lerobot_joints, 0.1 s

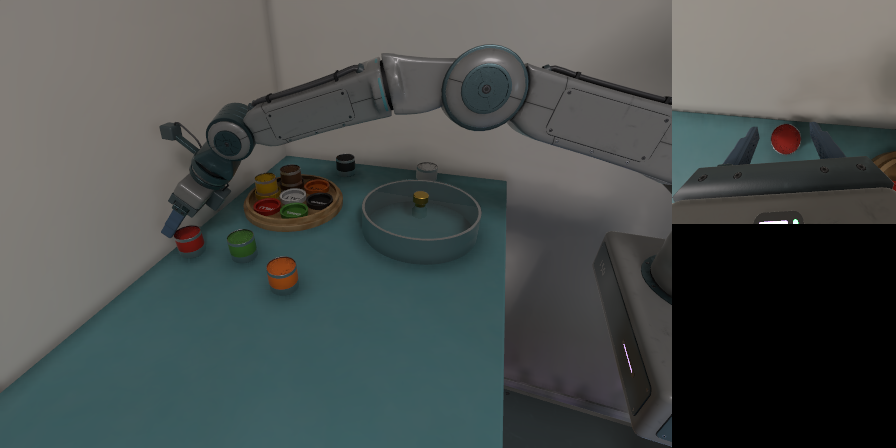R joints -5 67 16 40 -21 34 9, 902 150 940, 64 11 -76, 18 -98 1, 72. Torso joints 501. Base. Camera 402 565 1294, 34 -76 -55, -92 -38 -5
{"j1.pos": -5.1, "j2.pos": 66.8, "j3.pos": 15.5, "j4.pos": 39.9, "j5.pos": -21.3, "j6.pos": 34.0, "j7.pos": 8.6, "grip.pos": 66, "t1.pos": 500.9, "forward.pos": 0.0, "left.pos": 0.0, "turn_left.pos": 0.0}

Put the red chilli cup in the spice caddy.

{"j1.pos": -5.0, "j2.pos": 67.6, "j3.pos": 15.2, "j4.pos": 40.7, "j5.pos": -21.4, "j6.pos": 32.5, "j7.pos": 8.8, "grip.pos": 66, "t1.pos": 500.7, "forward.pos": 0.0, "left.pos": 0.0, "turn_left.pos": 0.0}
